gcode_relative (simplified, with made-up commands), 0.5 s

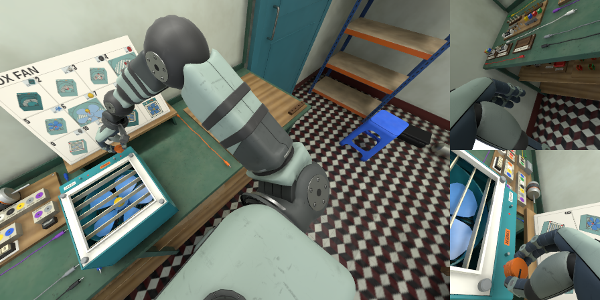R 586 -18 180, 0 0 -100, 60 80 0, 21, tips 13 23 104, 20 56 105, 6 56 105, -8 36 47. L 141 590 168, 0 0 -100, -63 -78 0, 81, tips 13 10 103, 18 -89 104, 3 -89 105, -11 -90 102. Base. Head -48 57. Camera 100 -49 640, 36 -40 -84, -74 -68 0

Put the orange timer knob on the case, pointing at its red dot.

T1 G91 G1 X20.3 Y36.7 Z-13.8 A-0.2 B0.2 C14.2 S5.8
